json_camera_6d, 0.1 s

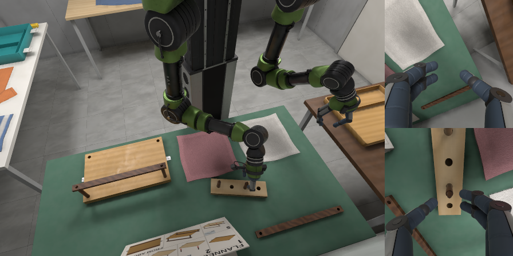R 236 221 904, 4 59 80, 0 -80 59, 36, tips 0 -27 145, 12 26 147, -12 26 146. L 552 -22 868, 4 60 80, 93 27 -25, 36, tips 0 27 145, 12 -26 147, -12 -26 146. Base. Camera 1773, -4 -60 -80
{"right": {"position": [0.236, 0.221, 0.904], "rotation": [-0.999, 0.022, 0.033, 0.002, -0.804, 0.594], "gripper": 0.036, "thumb": [0.000, -0.027, 0.145], "index": [0.012, 0.026, 0.147], "middle": [-0.012, 0.026, 0.146]}, "left": {"position": [0.552, -0.022, 0.868], "rotation": [0.365, -0.757, 0.542, 0.930, 0.269, -0.250], "gripper": 0.036, "thumb": [0.000, 0.027, 0.145], "index": [0.012, -0.026, 0.147], "middle": [-0.012, -0.026, 0.146]}, "base": [0.000, 0.000, 0.000]}

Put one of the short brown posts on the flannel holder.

{"right": {"position": [0.237, 0.241, 0.929], "rotation": [-0.999, 0.023, 0.035, 0.002, -0.804, 0.595], "gripper": 0.037, "thumb": [0.000, -0.028, 0.146], "index": [0.012, 0.026, 0.147], "middle": [-0.012, 0.026, 0.146]}, "left": {"position": [0.552, -0.022, 0.868], "rotation": [0.365, -0.757, 0.542, 0.930, 0.269, -0.250], "gripper": 0.036, "thumb": [0.000, 0.027, 0.145], "index": [0.012, -0.026, 0.146], "middle": [-0.012, -0.026, 0.146]}, "base": [0.000, 0.000, 0.000]}
